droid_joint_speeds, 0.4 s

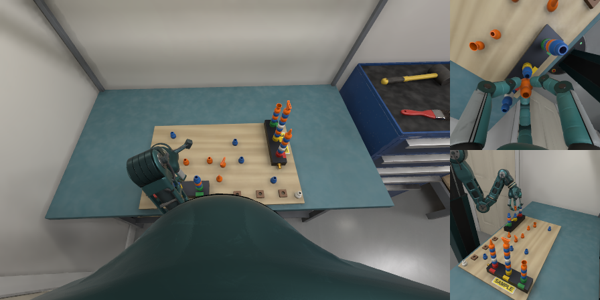R joints -37 10 140 -21 -111 -164, 358 163 153, 2 1 -100, -99 -11 -2, 18, tips 0 -16 151, 16 9 151, -15 9 151. Torso joints 720. Base. Camera 98 -3 749, 51 -3 -86, -5 -100 0

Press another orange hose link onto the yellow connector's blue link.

[0.00, -0.02, -0.02, 0.01, -0.01, 0.00, 0.97, 0.000, 0.000, 0.000, 0.000, 0.000, 0.000, 0.000, 0.000, 0.000, 0.000, 0.000, 0.000, 0.000]
